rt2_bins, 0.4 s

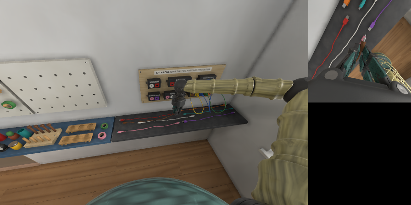R 660 -253 871, 4 -4 -100, -92 -39 -2, 11. Base. Camera 135 -11 1433, 75 -10 -65, -13 -99 0

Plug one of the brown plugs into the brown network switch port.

0 90 102 165 122 125 185 255 128 128 128
